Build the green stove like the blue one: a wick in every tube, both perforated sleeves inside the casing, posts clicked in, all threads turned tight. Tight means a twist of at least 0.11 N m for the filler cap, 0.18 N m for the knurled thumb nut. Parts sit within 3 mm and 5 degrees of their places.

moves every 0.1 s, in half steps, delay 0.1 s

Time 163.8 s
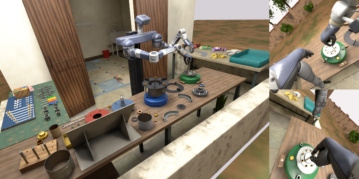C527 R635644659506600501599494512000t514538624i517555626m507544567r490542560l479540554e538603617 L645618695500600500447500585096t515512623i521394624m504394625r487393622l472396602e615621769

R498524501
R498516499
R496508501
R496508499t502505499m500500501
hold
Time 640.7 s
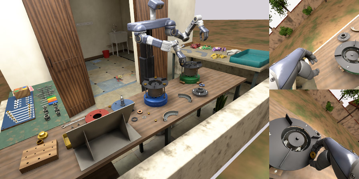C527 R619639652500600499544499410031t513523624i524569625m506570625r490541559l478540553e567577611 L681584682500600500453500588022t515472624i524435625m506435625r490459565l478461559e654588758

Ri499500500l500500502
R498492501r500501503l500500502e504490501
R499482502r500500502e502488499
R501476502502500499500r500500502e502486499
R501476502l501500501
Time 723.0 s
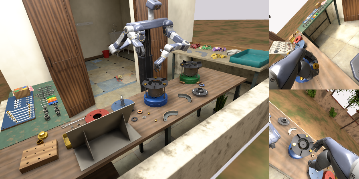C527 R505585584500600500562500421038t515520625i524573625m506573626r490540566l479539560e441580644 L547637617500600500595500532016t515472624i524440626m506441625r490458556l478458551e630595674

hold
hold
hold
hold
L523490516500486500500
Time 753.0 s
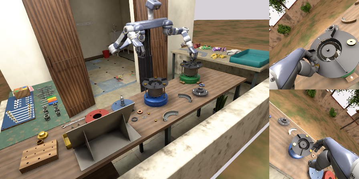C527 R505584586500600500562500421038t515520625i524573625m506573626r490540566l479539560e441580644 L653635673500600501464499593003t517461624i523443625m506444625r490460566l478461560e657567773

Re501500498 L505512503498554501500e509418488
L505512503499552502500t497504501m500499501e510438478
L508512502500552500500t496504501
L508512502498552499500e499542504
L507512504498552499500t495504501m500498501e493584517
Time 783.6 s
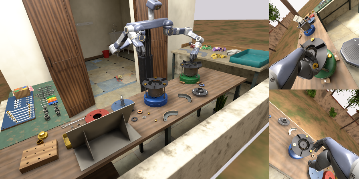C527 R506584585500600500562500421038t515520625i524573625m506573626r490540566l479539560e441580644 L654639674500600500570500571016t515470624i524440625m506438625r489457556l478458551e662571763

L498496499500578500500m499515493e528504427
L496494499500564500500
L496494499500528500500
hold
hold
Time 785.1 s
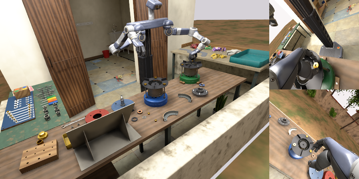C527 R506584585500600500562500421038t515520625i524573625m506573626r490540566l479539560e441580644 L654639673500600500597500476014t517469624i526438625m505442625r489457556l478458551e669571736

L495494503500540500500e503490459
L497494503501530498500t497471488m501509495
L497494503501512498500
hold
hold
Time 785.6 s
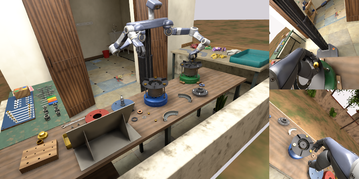C527 R506584585500600500562500421038t515520625i524573625m506573626r490540566l479539560e441580644 L654639673500600500590500457014t517469624i526438625m506442625r489457556l478458551e670569731

Lt496478492i496513496m500507497
Lt498492498i498505499m500502499
Lt500501500i500499500m500499500
Lt500502500i501498500m500498500
Lt500502500i501497500m500497500
Lt500503500i500496500m500496500
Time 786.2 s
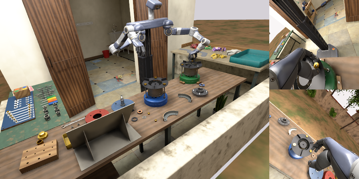C527 R506584585500600500562500421038t515520625i524573625m506573626r490540566l479539560e441580644 L653638673500600500590500457020t518472624i526436626m505440625r489457556l478458551e670569731

Lt498506500i499494500m501489500r500502504l500502504
Li498495500m501491500l500501503
Lt498502500r500502506l501502505
L499500502r500500504l501501503
L499500502500494500500r500500504
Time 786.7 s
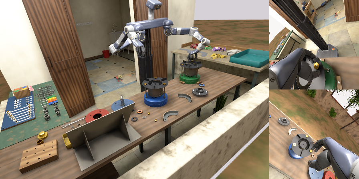C527 R506584585500600500562500421038t515520625i524573625m506573626r490540566l479539560e441580644 L654638673500600500590500457034t516478624i524429626m506429625r490459561l478460555e670569731

L499498502500460500500l500500502
L499498504500424500500r500500502e496510563
L500498506500404500500r500500502l500500502
L500498506500398500500e482506599
L499498504500396500500r500501501l501500501
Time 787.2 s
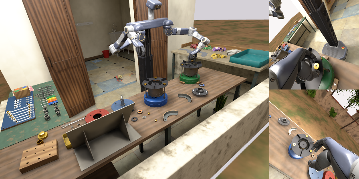C527 R506584585500600500562500421038t515520625i524573625m506573626r490540566l479539560e441580644 L654638673500600500599500513033t515477624i524429626m506429625r490459565l478461558e667571749

L499500502500396500500l501500501e468500597
L499500502500398500500
L499500502500410500500e469480570
L498500501498446499500
L498500501498480499500
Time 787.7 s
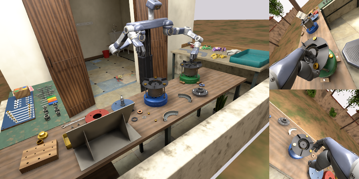C527 R506584585500600500562500421038t515520625i524573625m506573626r490540566l479539560e441580644 L653638674500600500553500585033t515477624i524429626m506429625r490460566l479461559e660569768

L500502500
hold
hold
hold
hold
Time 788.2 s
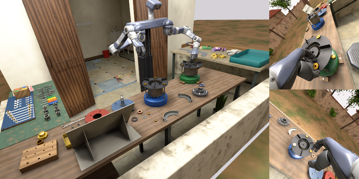C527 R506584585500600500562500421038t515520625i524573625m506573626r490540566l479539560e441580644 L653639673500600500549500587033t515477624i524429626m506429625r490460566l479461559e659569769

L501498504
hold
L501500504
hold
hold
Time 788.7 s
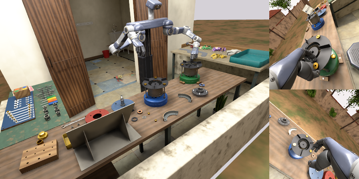C527 R506584585500600500562500421038t515520625i524573625m506573626r490540566l479539560e441580644 L654639674500600500549500587033t515477624i524429626m506429625r490460566l479461559e659569769

hold
Lt500495500i499507499m500505500
hold
Lt500495500i500506500m500505500
Lt500495500i500504500m500505500
Lt499496500i500505500m500505500
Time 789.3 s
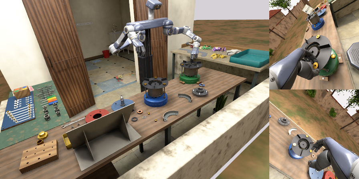C527 R506584585500600500562500421038t515520625i524573625m506573626r490540566l479539560e441580644 L654639674500600500549500587021t516471625i524436626m506435625r490460566l479461559e659569769

Lt499498500i500501500m501500500
Lt501489497i499505498m500505498r500500499l500500499
Lt502478492i498511496m499510495r500500497l500500497
Lt503470487i498515494m499515493
Lr500500497l501499497
Li497516494m499515493r500500497
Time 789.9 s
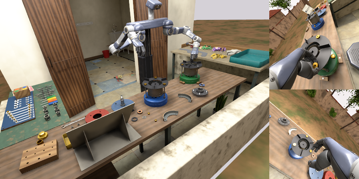C527 R506584585500600500562500421038t515520625i524573625m506573626r490540566l479539560e441580644 L654639674500600500549500587016t516468624i524438625m507436625r490460563l479460556e659569769

Ll501499498
Li497515495r500500497l500500498
hold
Lm500515494r500499497l500500498
hold
L500498500500508500500
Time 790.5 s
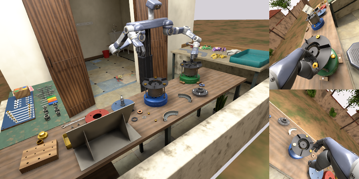C527 R506584585500600500562500421038t515520625i524573625m506573626r490540566l479539560e441580644 L654639674500600500549500587016t516468624i524438625m506437625r490460558l478460553e659569769

L500498500500546500500r500499498l500499499
L500498500500578500500e529516437
L498498501500560500500
L497496503500524500500t495472488i498517493m499512494r500498499l500499499
hold
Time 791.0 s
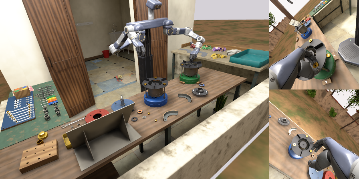C527 R506584585500600500562500421038t515520625i524573625m506573626r490540566l479539560e441580644 L654639673500600500580500561015t523468624i523437626m506440624r490458556l478459551e663572760

Lt492472488i498517494m500510495
hold
Lt493473489i497515495m501512494
L500496500
hold
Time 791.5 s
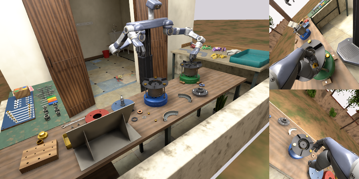C527 R506584585500600500562500421038t515520625i524573625m506573626r490540566l479539560e441580644 L654639674500600500580500560014t520467624i525439625m505438625r490457556l478458551e663572760

L500496500t492473489i497514495m500513494
hold
hold
Lt491473488
L500496500500520500500
L500496500500554500500e520500449
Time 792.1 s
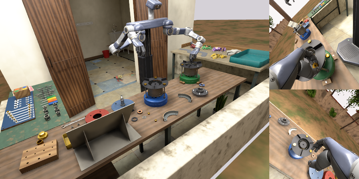C527 R506584585500600500562500421038t515520625i524573625m506573626r490540566l479539560e441580644 L654639674500600500581500559014t520467624i525440625m505438625r490457556l478458551e664572759

L498496499500578500500
L498496499500584500500e525492415
L496496501500566500500
L495496503500534500500i496517493
hold
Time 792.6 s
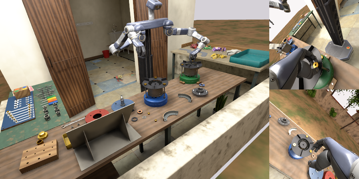C527 R506584585500600500562500421038t515520625i524573625m506573626r490540566l479539560e441580644 L654639673500600500600500503015t515467624i525436626m505439625r490457556l478458551e669571743

Lt504475490i495521492m501512494
Lt512483493i496517494m500510495
L504500509500512500500
L506502508501552498500t512483493i497516494e507488450
L506502508502576499500t512486495i497514495m500508497e507484425
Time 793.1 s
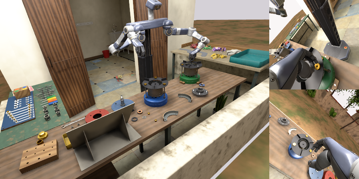C527 R505584585500600500562500421038t515520625i524573625m506573626r490540566l479539560e441580644 L653638673499600499600501492000t505455619i524441625m506445623r490457556l478458551e669570738

L506502508502552499500t511490497i498512496m500505498r500500501l501501501e504488453
hold
Lt508487496i498515496m500506498r500501502l501501501
Lt508485495l500500501
Lt507485495i498513496
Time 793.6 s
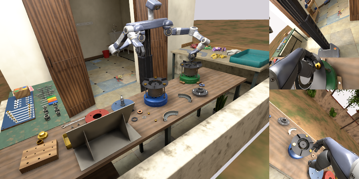C527 R505584585500600500562500421038t515520625i524573625m506573626r490540566l479539560e441580644 L653637673499600499592500462000t508458621i524441626m506446624r490458557l479459552e670569732

Lt503493498i499505498m499502498
Lt500500499i500499499m499499499r500499499l500500499
Lt500502499i500498499m500498499
Lt501504500i500497500m500497500
Lt502505501i500497500m500497500
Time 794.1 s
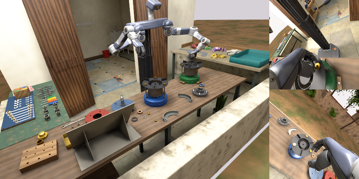C527 R506584585500600500562500421038t515520625i524573625m506573626r490540566l479539560e441580643 L653638673499600499592500462003t506458620i525438626m506443624r490457557l478459551e670569732

Lt504514503i499492500m500490501r500501502l500500501
Lt508520503i499491499m500485501r500502506l500501503
Lt510522503i499495499m500489501
Lt509517502i500499500m500496501l501502505
Lt502502501r500500502l501501504
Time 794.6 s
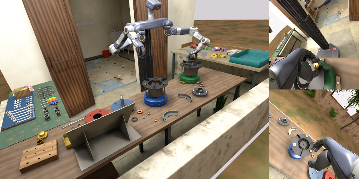C527 R506584585500600500562500421038t515520625i524573625m506573626r490540566l479539560e441580643 L654638674500600500593500462036t515480624i523429625m506429625r490459562l478460554e670569732

L499498504500472500500t499496500r500500502l500499503
L497498503500434500500t498494500l500500502
L499498504500410500500r500500502e489512582
L501498504500400500500
L501500504500400500500r500501501l501500501e475506595
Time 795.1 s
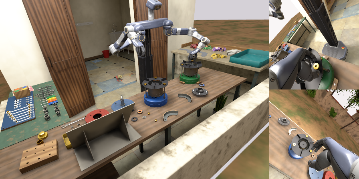C527 R506584585500600500562500421038t515520625i524573625m506573626r490540566l479539560e441580644 L654638674500600500599500512034t515478624i524429626m506429625r490459565l478461559e667572749

L499500502500404500500
L499500502500434500500e478496560
L498500501498472499500
hold
hold
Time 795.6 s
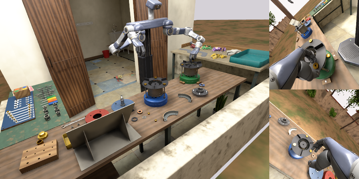C527 R506584585500600500562500421038t515520625i524573625m506573626r490540566l479539560e441580644 L654638674500600500576500565034t515478624i524429626m506429625r491460566l479461560e663571762

L499502502
hold
hold
hold
L499498502
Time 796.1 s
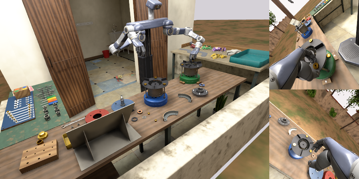C527 R506584585500600500562500421038t515520625i524573625m506573626r490540566l479539560e441580644 L654638674500600500576500565034t515478624i524429626m506429625r491460566l479461560e663572762

hold
hold
L499500502
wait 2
L499500502t500499500i500502500m500502500
Lt500495500i500506500m500505500
Lm500505500
Lt500496500i500506500m500505500
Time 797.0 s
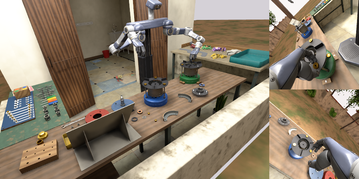C527 R506584585500600500562500421038t515520625i524573625m506573626r490540566l479539560e441580644 L654638674500600500576500565025t515474624i524434626m506434625r491460566l479461560e663572762

Lt500496500i500506500m500505500
Lt500496500i500506500m500505500
Lt499498500i500501500m500501500
Lt500492498i499505498m500504498l500500499
Lt502480493i498511496m500509495r500500497l500500497
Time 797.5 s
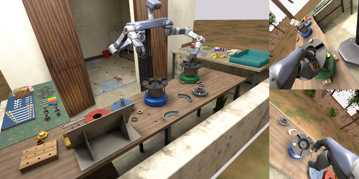C527 R506584585500600500562500421038t515520625i524573625m506573626r490540566l479539560e441580644 L654638674500600500576500565019t515471625i524437626m506437626r491460566l479461560e663572762

Lt503470488i497516494m500514493
Li497516494r500500497l501500497
Lt503471488i497518493m499515493r500500497
Ll500500498
Lt503476491i497515495m499513495r499500497l500500498
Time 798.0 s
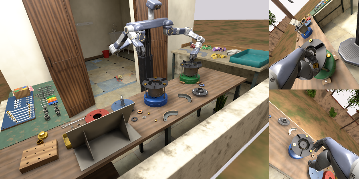C527 R506584585500600500562500421038t515520625i524573625m506573626r490540566l479539560e441580644 L654639674500600500576500565016t515469624i524438626m506438625r491460561l479461555e663572762

Lt502480493i497513496m499510496l500500498
L499498502500502500500r500499497l500499498
L499498502500532500500l500499498
L499498502500574500500t502479492m500511495r500499498l500499498e527500429
L499498502500570500500t502478493i498515495r499499499
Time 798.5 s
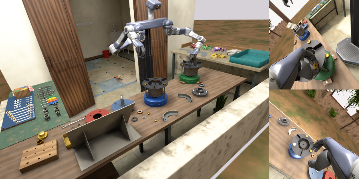C527 R506584585500600500562500421038t515520625i524573625m506573626r490540566l479539560e441580644 L654639674500600500590500543016t517469624i523437626m505440625r490459557l479459552e665572755

L499498504500534500500t501475491i498517494m500510496l500499499
L498498506t499473489i498520492m500510495r500499499
Lt498471488m500510495r500498499
L498498506500502500500
L498498506502530501500i495518493
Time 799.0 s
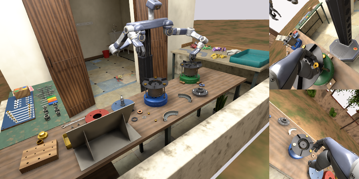C527 R506584585500600500562500421038t515520625i524573625m506573626r490540566l479539560e441580644 L654639673500600499596500529014t518468624i526439626m505440625r490457556l478458551e667572751

L497498503502566501500t498472488m501511494e517490430
L497498503502590501500
L497498505500596500500e512482410
L497498510501570498500t492474489i496522492m501508496
L499496510502532499500t488474489m501505497
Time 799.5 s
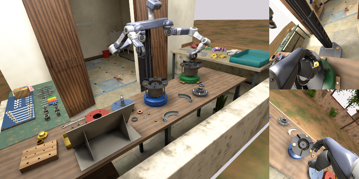C527 R506585584500600500562500421038t515520625i524573625m506573626r490540566l479539560e441580644 L654639672500600499593500462011t527467623i523436626m505446623r490457556l478458551e670569732

Lt485474489m501503499
Lt484473489
Lt483473488i498522491
Lt492486495i499513496m500501499
Lt499499500i500502500
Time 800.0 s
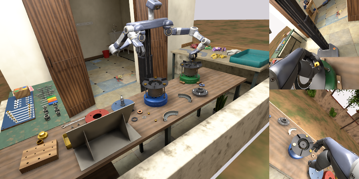C527 R506584585500600500562500421038t515520625i524573625m506573626r490540566l479539560e441580644 L654638672500600500591500460011t527466623i523435627m505445623r490457556l478458551e670569731

Lt500503501i499499500m500499500
L501504511t500504500i499498499m500497500
Lt500504500i499497499m500495500
Lt497508500i500494499m500487501r500501502l500501501
Lt492512501i501492500m501479503r500502504l501502503
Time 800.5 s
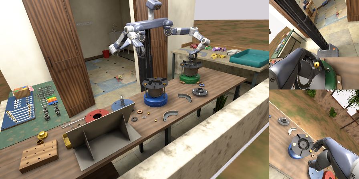C527 R506584585500600500562500421038t515520625i524573625m506573626r490540566l479539560e441580644 L654638673500600500591500459020t527472623i522431626m504444621r490457556l478459551e670569731

Lt491508501i501495500m501477504r500501503l501502505
Lt492503501m502490502r500501506
Lm501500500
Lt497500500r500501505l500500502
Lr500500502
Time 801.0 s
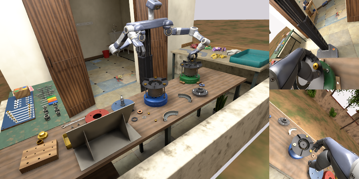C527 R506584585500600500562500421038t515520625i524573625m506573626r490540566l479539560e441580644 L654638674500600501591500459039t516480625i523426626m506426625r490460564l479461557e670569731

Li501501500r500500502l500500502
hold
Ll500500502
L499494502m500501501
L499482502
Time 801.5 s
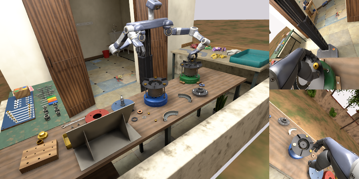C527 R506584585500600500562500421038t515520625i524573625m506573626r490540566l479539560e441580644 L654638674500600501591500459038t515480624i524427626m506426625r490460566l478461559e670569731

L499470502
L499466502l501500500
L501460504500494500500
L502452507498478499500e501472527
L506448510500464500500
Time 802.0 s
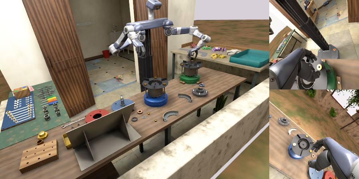C527 R506584585500600500562500421038t515520625i524573625m506573626r490540566l479539560e441580644 L654628674500600500594500466038t515480624i524427626m506427626r490460566l479461560e670564735

L507450512500454500500
L509454513500450500500
L509458513500448500500e491484556
L509458513500446500500e488478555
L509456513500446500500e485478558
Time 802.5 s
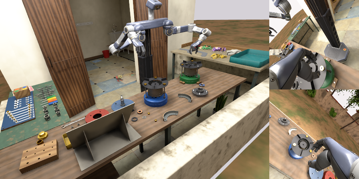C527 R506584585500600500562500421038t515520625i524573625m506573626r490540566l479539560e441580644 L657616677500600500599500512038t515480624i524427626m506427626r490460566l479461560e668559749

L509456513500448500500e481476555
L510456511498448499500e480476553
L509458513500448500500e474474557
L509456513500448500500e473472553
L510462515500448500500e469474554
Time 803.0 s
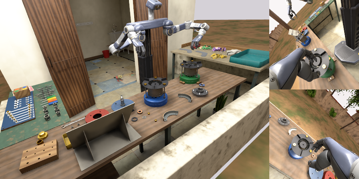C527 R506584585500600500562500421038t515520625i524573625m506573626r490540566l479539560e441580643 L660604680500600501581499558038t515480624i524427626m506427626r490460566l479461560e662552765

L514466518498446499500e465474553
L517476523500446500500e464480550
L522484527500448500500e459476551
L525490530500448500500e456474550
L527492532500448500500e454480548
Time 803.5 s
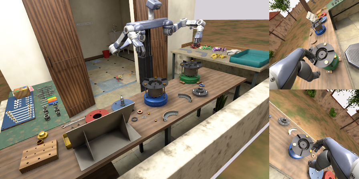C527 R506584585500600500562500421038t515520625i524573625m506573626r490540566l479539560e441580644 L665598686500600500543500590038t515480624i524427626m506427626r490460566l479461560e651545779

L527490532500448500500e460500543
L525486530500446500500e461502539
L524480527500446500500e462498535
L520472526500448500500e465502530
L517468523500448500500e479532525
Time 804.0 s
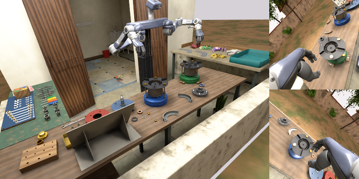C527 R506584585500600500562500421038t515520625i524573625m506573626r490540566l479539560e441580643 L672593693500600500495500600038t515480624i524427626m506427626r490460566l479461560e640544789

L517466523500448500500e496568515
L517466521500450500500e502562509
L516470519500454500500e504540501
L510478515500466500500e502518499
L504488507500484500500e505514497
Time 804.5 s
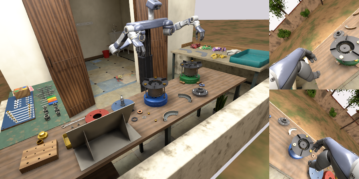C527 R506584585500600500562500421038t515520625i524573625m506573626r490540566l479539560e441580643 L676585698500600499454500589038t515480624i524427626m506427626r490460566l479461560e640557791

Le505510497
hold
hold
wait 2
L497500503
hold
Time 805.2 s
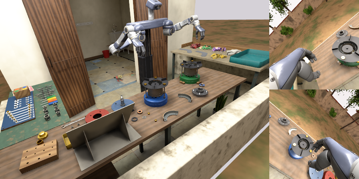C527 R506584585500600500562500421038t515520625i524573625m506573626r490540566l479539560e441580643 L677585698500600500452500588038t515480624i524427626m506427626r490460566l479461560e640558791

hold
hold
B501498500
B506489500
B514477500
B521465500
